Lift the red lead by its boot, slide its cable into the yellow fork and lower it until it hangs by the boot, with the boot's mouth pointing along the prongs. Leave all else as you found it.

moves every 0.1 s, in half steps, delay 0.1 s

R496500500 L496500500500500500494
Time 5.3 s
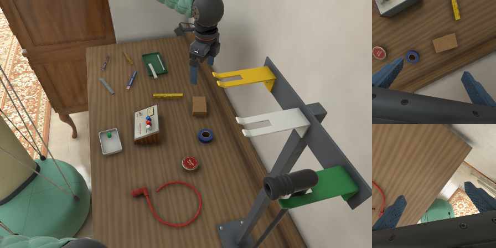C550 R469658269500600499451499413110e350649290 L517644427500600500549500587110e439602527

R500502500 L498502496500502500500
R496500500 L489502492501504497488
L475506476504512494500
L462512458507522488494
R495502498 L452518441510534484500
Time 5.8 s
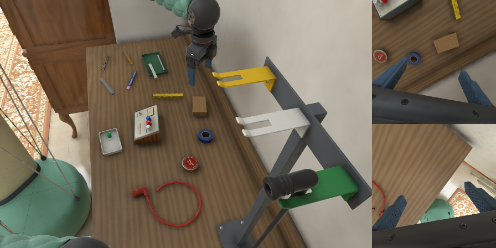C550 R469658269500600499451499413110e351650290 L515645424503600502555497584092e440602527

R496502497 L450520437514540482494
L448518438516546482500
R500500500 L449514440518546482494
L453510443521548483500
L456506444524548484494
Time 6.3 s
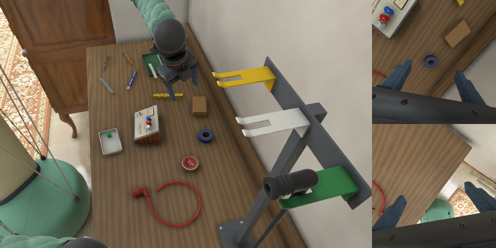C550 R469658269500600499451499413110e350650290 L502650408522597511580475554080e442606520

L455504446524546486500
L454502444527546487495
L456504445528544489500
L458504445528544489494
L457508443531544490500
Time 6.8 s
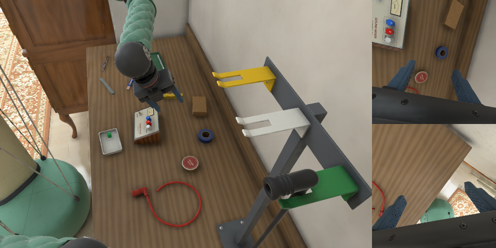C550 R469658269500600499451499413110e351650290 L491651394541589520590457508063e448609507

L458510440533542491495
L457512436536540492500
L457516438536538492496e526500430
L458522436537538494500e525498426
L457528432539538495500e521502419
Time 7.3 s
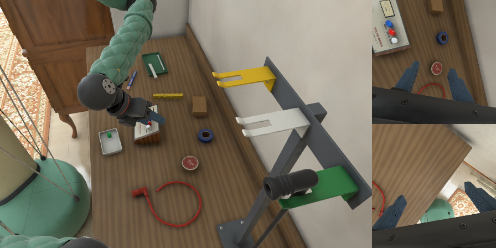C550 R469658269500600499451499413110e351650290 L480654378557577528580455460054e455611489

R497502499 L458532436538534495500e526490419
L461536437536530496500e540456412
L465536439536526496500e549430402
L461542437539526497500e545422379
L458550436541526498500e530436368
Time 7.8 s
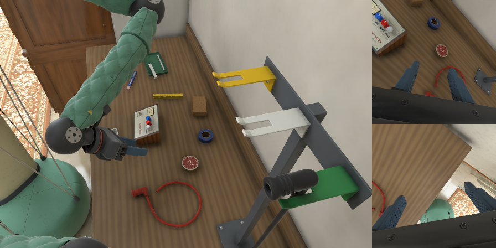C550 R469658268500600499451499413110e351649290 L470664361570564533561472426054e465603461

L458554431539524497500e513454363
L459556433534520497500e496478376
L463552440526514499500e484502401
L471546452520510500500e481516432
R498500501 L479530470512506501500e486514462
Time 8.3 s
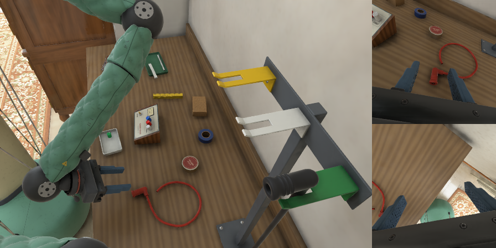C550 R469658269500600499451499413110e351650290 L461678343578551537545496411054e466594425

L488516484507502501500
L495504494
hold
hold
R497500499
L496500500
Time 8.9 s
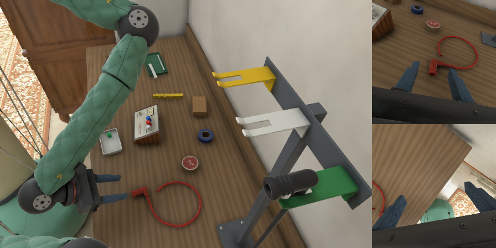C550 R469658269500600499451499413110e351650290 L459682340578550537543500410054e464596418

L494500501
L494498501
hold
hold
L498500501501500497493
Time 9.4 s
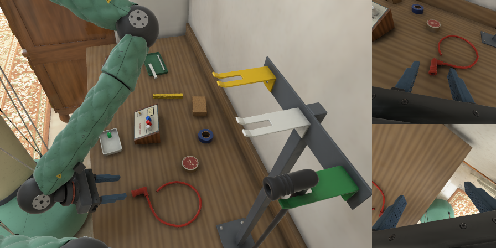C550 R469658269500600499451499413110e351650290 L459682340578550537543500410054e464596418

L501504502
L504510503502500499487
L512524506
L519538507
L522546505497500499500e496514511
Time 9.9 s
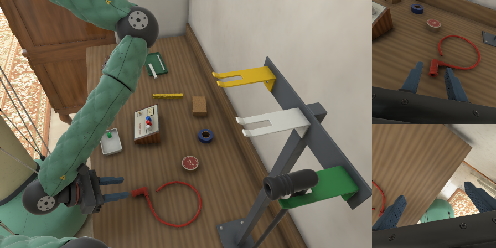C550 R469658269500600499451499413110e351650290 L461685341578549538543501410041e463597418

L522546505e495514509
L518538505500500500500
L512526506
L505516502
L503508501
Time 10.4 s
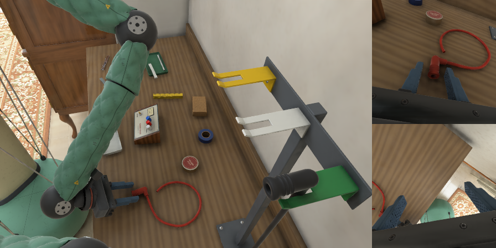C550 R469658269500600499451499413110e351649290 L467695343579549538543500410041e462600419

hold
hold
L496502500500500500460
hold
hold
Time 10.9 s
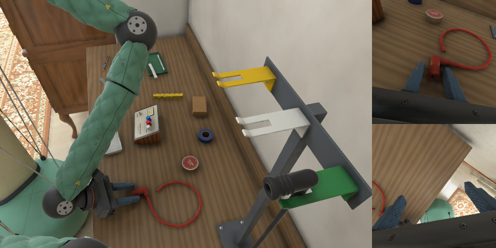C550 R469658269500600499451499413110e351649290 L467695343579549537543500410025e462600419

L497500499
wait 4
L496502497
hold
hold
hold
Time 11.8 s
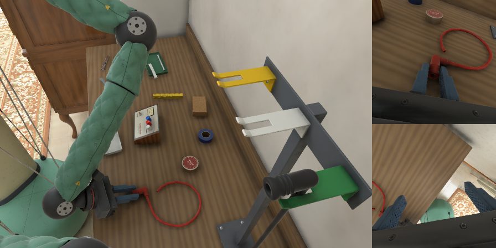C550 R469658269500600499451499413110e351649290 L467695343579549538543500410021e462600419

L496494497
L497486499
L498464501501500502500
L498444505505502502500
L499422512512504506500
L499408516517506508500e531432523
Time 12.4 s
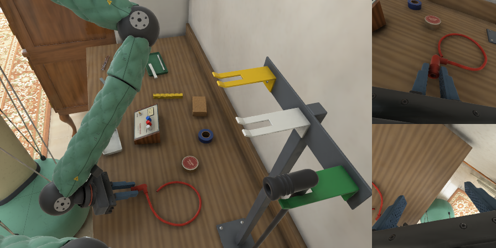C550 R469658269500600499451499413110e351649290 L467688343578550537542502409021e464596421

L501400517521508512500e534400506
L503396516525508515500e533370491
L505394511527508514500e526370490
L506398504527508514500e518392500
L511396499527508516500e510380489
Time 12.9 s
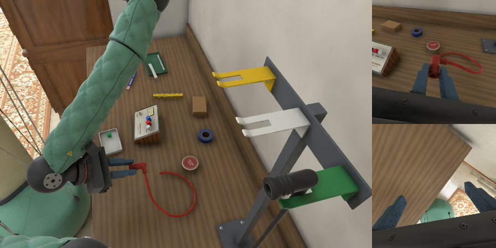C550 R469658269500600500451499413110e351650290 L469660347576550541532526409021e472563419

Re528484507 L514394493527508516500e503362479
L514396487527510516500e496370482
L514396482525510515500e495394498
R496500500 L515398480525508515500e493414503
L518398478527508514500e482402486
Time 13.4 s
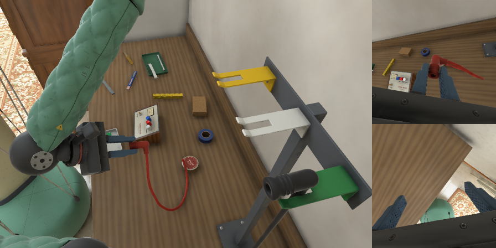C550 R469658269500600500451499413110e351650290 L473634346573550546520549415021e471535414

L521400474527510514500e480402490
L519400471525510515500e482422500
L519404471525508515500
L523400469527510514500
L523404469527510514500
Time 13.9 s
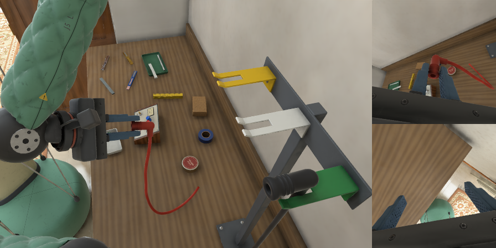C550 R469658269500600499451499413110e351650290 L479607339571548552505569428021e465509410

L523404469527510514500e474440488
L524402466527510516500e461422479
L523402465527512516500e467440482
L523404465527512516500e480466492
L527410469527512516500e486480493
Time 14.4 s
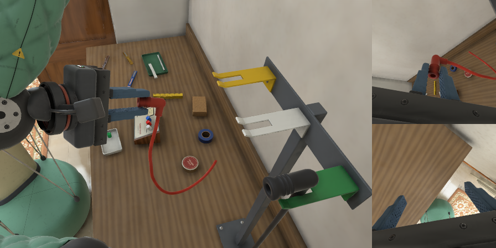C550 R469658269500600500451499413110e351650290 L487581331569545556487585449021e455488405

L529410468527510516500e484482490
L530412470527510516500e486486489
L525416473524510513500e490490489
L520428477518508509500e496498491
L512452483512506506500e501506493
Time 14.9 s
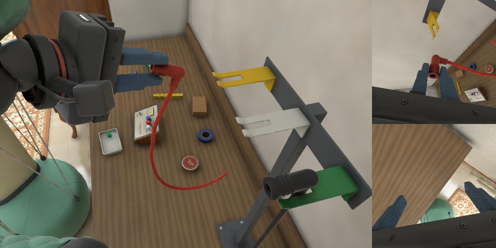C550 R469658269500600499451499413110e351650290 L495557323569541560470591473021e447478402

L505476491506502504500e509518496
hold
L496500497
hold
hold
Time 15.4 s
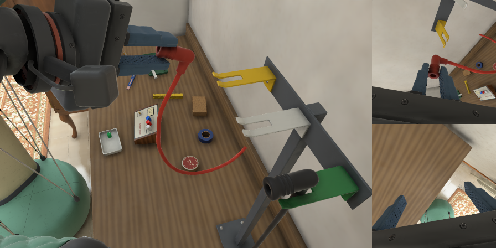C550 R469658269500600499451499413110e351650290 L497551321569539561466592479021e445475401

hold
hold
L492500497
hold
hold
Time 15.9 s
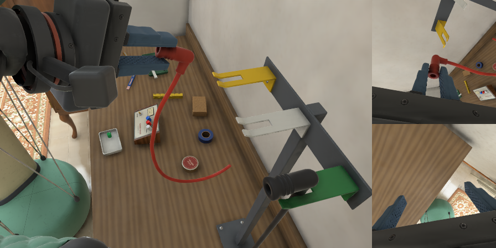C550 R469658269500600499451499413110e351650290 L497551321569539561467592479021e445475401

hold
hold
hold
hold
hold
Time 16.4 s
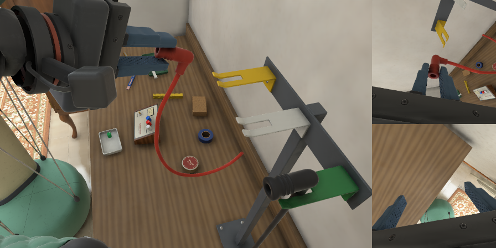C550 R469658269500600499451499413110e351650290 L497551321569539561466592479021e445475401

hold
hold
hold
hold
hold
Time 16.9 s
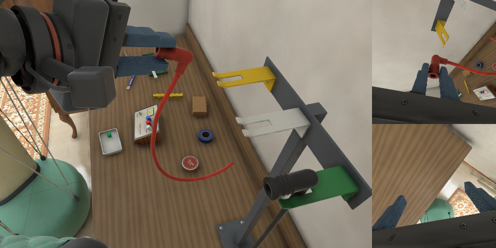C550 R469658269500600499451499413110e351650290 L497551321569539561467592479021e445475401

hold
hold
hold
hold
hold
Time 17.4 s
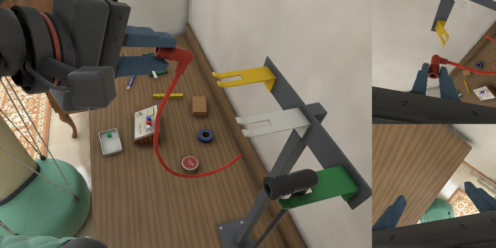C550 R469658269500600499451499413110e351650290 L497551321569539561467592479021e445475401

hold
hold
hold
hold
hold
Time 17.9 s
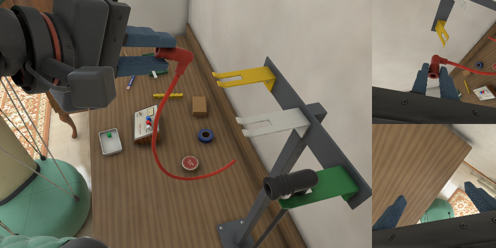C550 R469658269500600499451499413110e351650290 L497551321569539561467592479021e445475401

hold
hold
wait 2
L499500498504500498500
L507502497506500495500
L521506497512498492500
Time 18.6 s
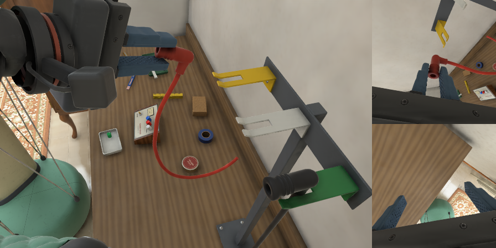C550 R469658269500600499451499413110e351650290 L497551321569538561467592479021e445475400

L533510495515498490500
L539510499515498490500
L538508500512498492500
L531504505506500495500
L528502507
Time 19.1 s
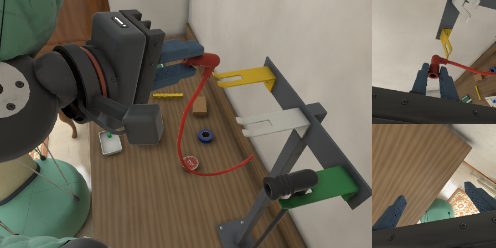C550 R469658269500600499451499413110e351650290 L507553320570526567474596490021e444479394

L523502507
L520504506
L515506504
L507510501
L502510499
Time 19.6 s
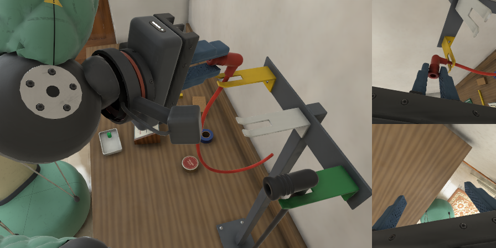C550 R469658269500600499451499413110e351650290 L514554322570525567475596491021e446481395

L499506498e514530491
hold
hold
hold
L496500500
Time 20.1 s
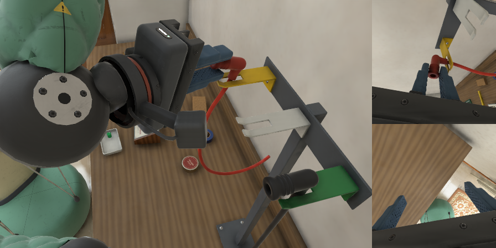C550 R469658269500600499451499413110e351650290 L515555322571525566475596491021e446481395

hold
hold
hold
L497500499
hold
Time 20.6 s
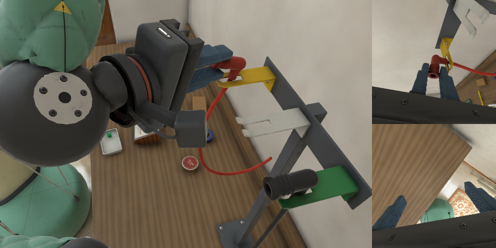C550 R469658269500600499451499413110e351650290 L515555323571525566475596491021e446481395

hold
hold
L495500498500500500510
L495498498
L491498495
L486496489500498500508
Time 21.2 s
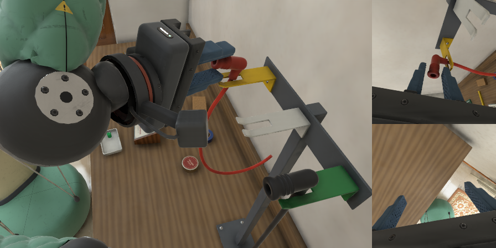C550 R469658269500600499451499413110e351650290 L515555323571525566475596491031e446481395

L474494479
L463492469500500500511
L450486460
L437484455500500500503
L429486449e487522459
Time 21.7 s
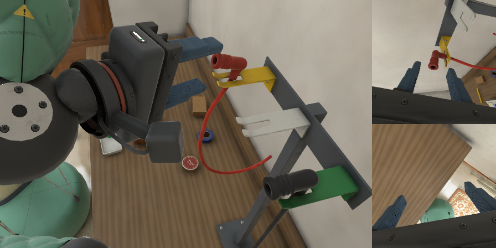C550 R469658269500600499451499413110e351650290 L509553317570524567475596491050e444481390

L431486453e487520459
L448490465
L468494480
hold
hold
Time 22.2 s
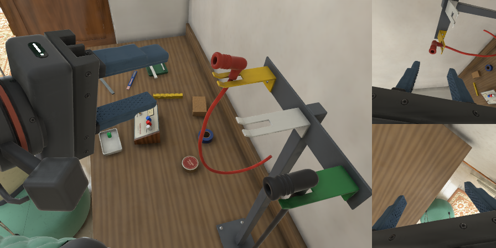C550 R469658269500600500451499413110e351650290 L494550307570524567475596491053e438480383

hold
hold
hold
hold
L494500496
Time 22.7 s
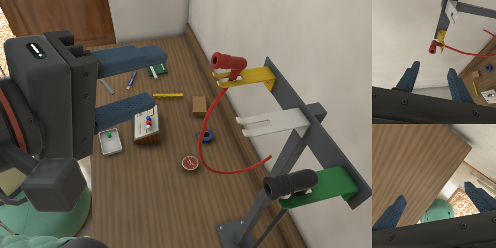C550 R469658269500600499451499413110e351650290 L494550307570524567475596491053e438480382

L494500496
hold
hold
hold
hold
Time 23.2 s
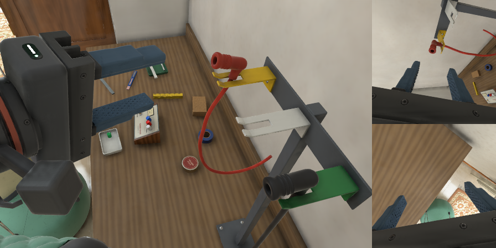C550 R469658269500600499451499413110e351650290 L494550307570524567475596491053e437480382

hold
hold
hold
hold
hold
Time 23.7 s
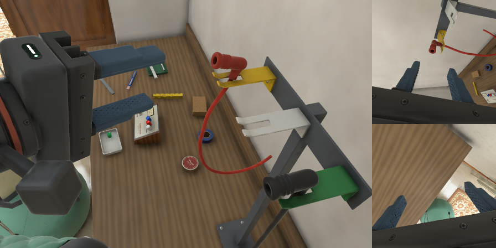C550 R469658269500600499451499413110e351650290 L494550306570524567475596491053e437480382

done
